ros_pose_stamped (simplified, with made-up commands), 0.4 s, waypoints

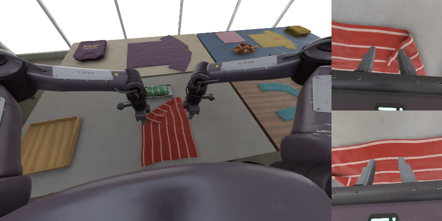R 453 -197 902, -1 0 -100, -100 1 1, 44. L 457 70 901, -1 1 -100, 100 -1 -1, 44. Base. Head -8 56. Camera 128 -11 1459, 55 -8 -83, -14 -99 0
right_pose: {position: {x: 0.4534, y: -0.1965, z: 0.9017}, orientation: {x: 0.703, y: -0.711, z: -0.001, w: 0.003}}
right_gripper: {position: 0.0445}
left_pose: {position: {x: 0.4568, y: 0.0702, z: 0.9008}, orientation: {x: -0.712, y: -0.702, z: 0.000, w: 0.004}}
left_gripper: {position: 0.0437}
base: {forward: 0.0000, left: 0.0000, turn_left: 0.000}
head: {pan: -0.139, tilt: 0.979}

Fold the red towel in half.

right_pose: {position: {x: 0.4565, y: -0.1946, z: 0.8136}, orientation: {x: 0.703, y: -0.711, z: 0.000, w: 0.001}}
left_pose: {position: {x: 0.4581, y: 0.0748, z: 0.8129}, orientation: {x: -0.712, y: -0.702, z: 0.000, w: 0.002}}
base: {forward: 0.0000, left: 0.0000, turn_left: -0.001}
